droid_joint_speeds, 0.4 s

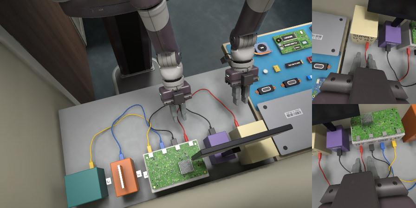R joints -41 44 47 69 63 -28 -28, 503 70 120, 64 1 -76, 2 -100 0, 21. L joints 21 37 50 87 -26 -35 3, 503 302 120, 65 -2 -76, -4 -100 0, 21. Torso joints 855. Base. Camera 684 -57 813, -34 8 -94, 27 96 -1

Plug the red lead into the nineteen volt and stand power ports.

[-0.09, -0.43, 0.18, 0.35, -0.06, -0.07, 0.17, 0.78, 0.18, -0.34, 0.07, 0.36, -0.14, -0.07, -0.04, 0.77, 0.000, 0.000, 0.000, 0.000]
